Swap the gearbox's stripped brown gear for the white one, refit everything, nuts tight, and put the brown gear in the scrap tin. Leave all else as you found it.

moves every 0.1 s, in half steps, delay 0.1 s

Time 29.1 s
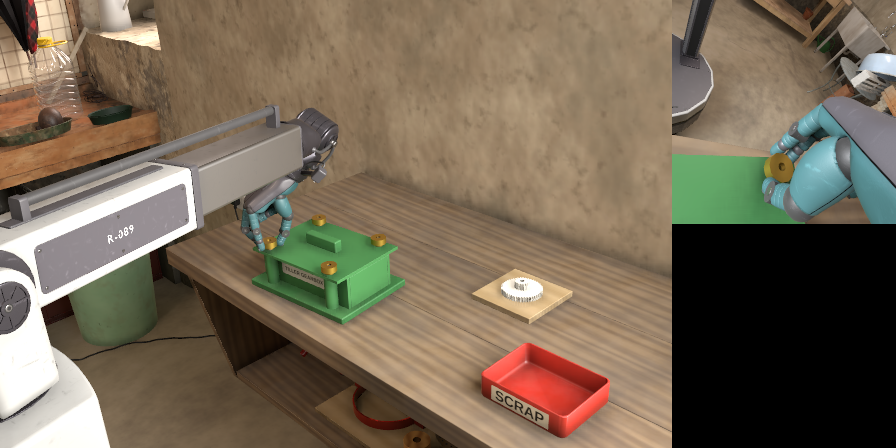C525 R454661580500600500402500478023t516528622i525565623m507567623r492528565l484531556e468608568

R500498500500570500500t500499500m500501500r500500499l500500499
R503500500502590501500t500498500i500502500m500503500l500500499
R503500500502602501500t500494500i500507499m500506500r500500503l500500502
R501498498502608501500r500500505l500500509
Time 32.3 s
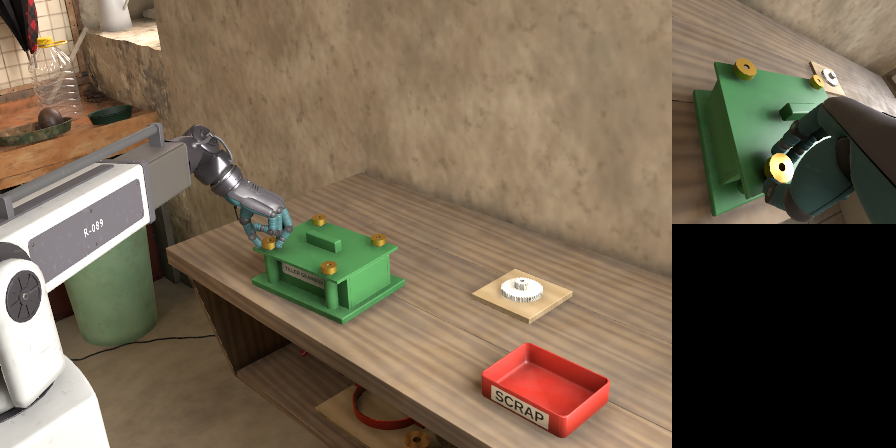C525 R453661580499600499600501509022t515528622i524566623m506566622r492530575l482532567e421608550

R503498500503390500500r500499496l501499496
R503500500502394501500t501514495r500499496l501499496
R503500500502396501500r500499496l501499496
R503500500502398501500r500499496
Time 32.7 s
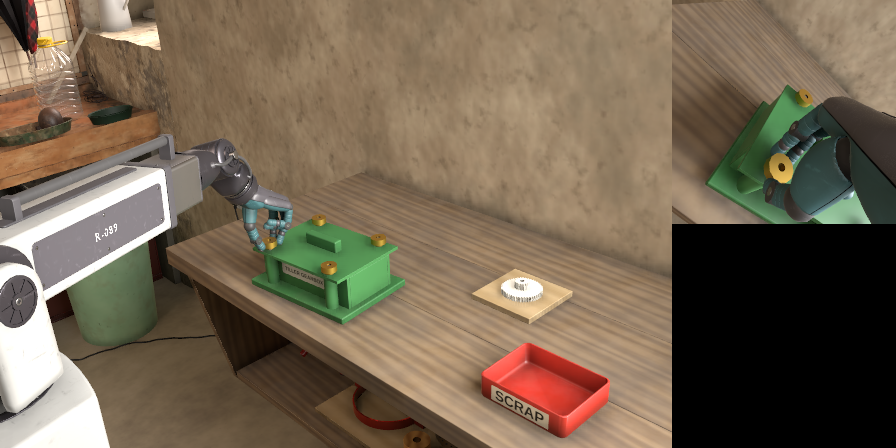C525 R453661580500600499562501579022t515528622i524565623m506565622r492529571l484531562e430608534

R502500501502398501500r500499496l500500498
R502500501502396501500r500499496l500500498
R502500501500392503500
R502498501500390503500
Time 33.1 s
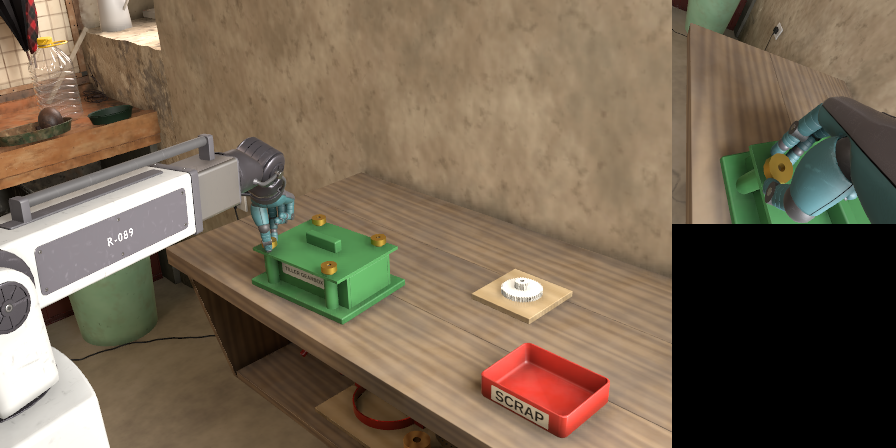C525 R453661580501600499489501599022t515528622i524565623m506565622r492528567l483530559e448608532

R502498501500390503500r499501498l500501499
R502498501499390502500
R502498501499390502500
R502498501497390503500r500501498
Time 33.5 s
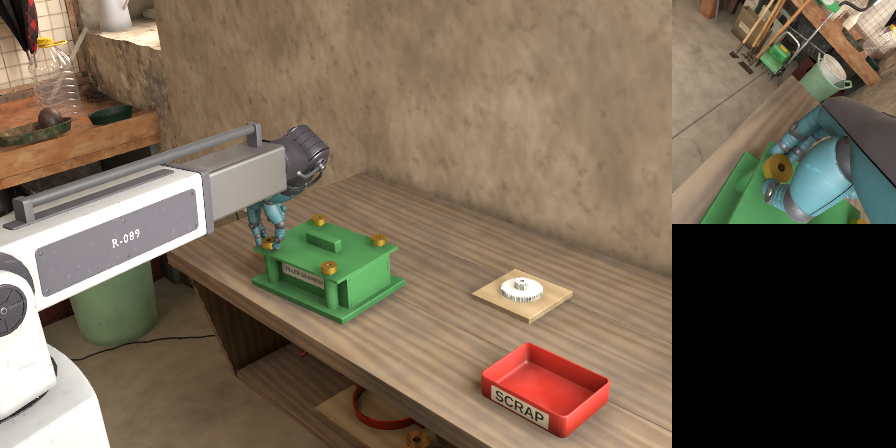C525 R453661580501600501426500567022t516528622i524565623m506565622r492528565l483530557e464608546

R500496500496394502500
R500484500497428500500
R499470502
R491468511496522502500
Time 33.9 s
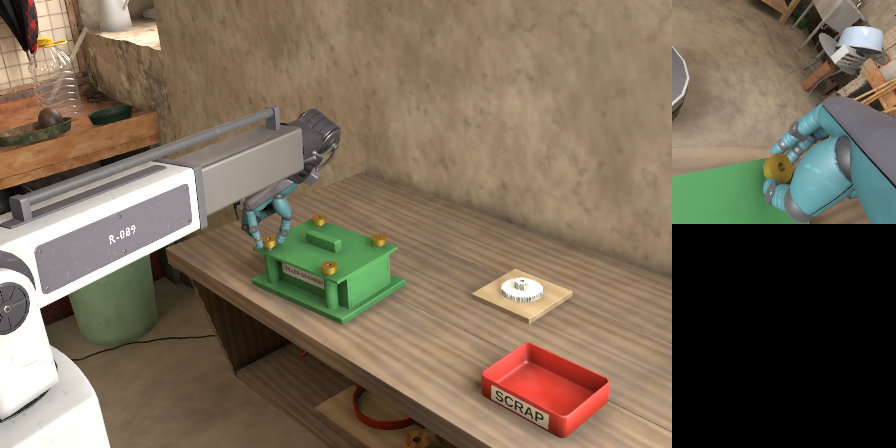C525 R453659581501600501400501492022t515528621i524565623m507565622r492529564l483531556e468607564

R481476523497562503500
R471492531500582500500
R465508536500590500500
R462518539502594501500
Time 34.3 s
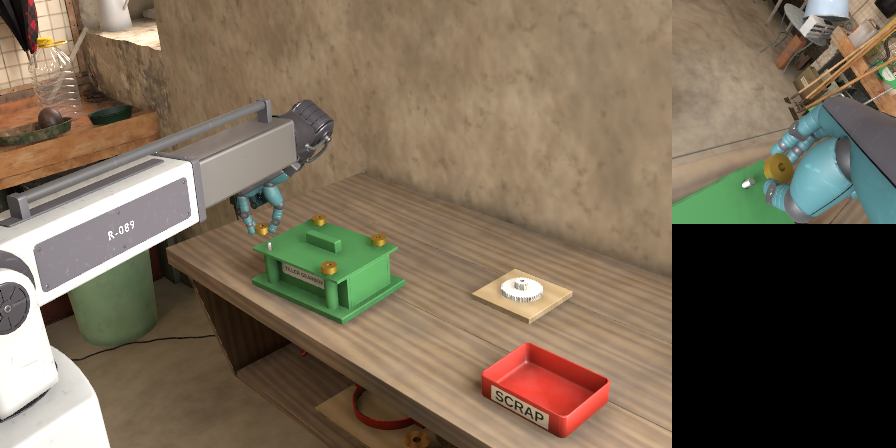C525 R449655585501600500404501528022t515528621i524565623m507565622r492529564l483531556e464603559

R462524539502596501500
R463530537502596501500
R466534534502594501500
R471540531503596500500
